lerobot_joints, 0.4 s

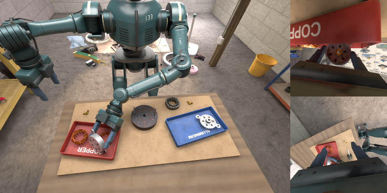R joints 96 66 -77 101 -84 109 -43, 432 -358 224, 0 0 -100, -98 20 0, 77. L joints 77 -4 -102 69 -164 42 69, 590 -192 66, 74 -49 -46, 62 76 19, 78. Torso joints 341. Base. Camera 833 -47 633, -63 10 -77, 11 99 4
{"right_j1.pos": 96.3, "right_j2.pos": 66.5, "right_j3.pos": -76.6, "right_j4.pos": 100.7, "right_j5.pos": -83.8, "right_j6.pos": 108.7, "right_j7.pos": -42.9, "right_grip.pos": 70, "left_j1.pos": 76.8, "left_j2.pos": -4.4, "left_j3.pos": -102.0, "left_j4.pos": 69.5, "left_j5.pos": -163.6, "left_j6.pos": 42.0, "left_j7.pos": 69.0, "left_grip.pos": 71, "t1.pos": 340.8, "forward.pos": 0.0, "left.pos": 0.0, "turn_left.pos": 0.0}

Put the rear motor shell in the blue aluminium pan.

{"right_j1.pos": 96.3, "right_j2.pos": 66.5, "right_j3.pos": -76.6, "right_j4.pos": 100.7, "right_j5.pos": -83.8, "right_j6.pos": 108.7, "right_j7.pos": -42.8, "right_grip.pos": 70, "left_j1.pos": 85.6, "left_j2.pos": -4.9, "left_j3.pos": -101.2, "left_j4.pos": 70.4, "left_j5.pos": -141.3, "left_j6.pos": 45.4, "left_j7.pos": 55.4, "left_grip.pos": 62, "t1.pos": 340.8, "forward.pos": 0.0, "left.pos": 0.0, "turn_left.pos": 0.0}
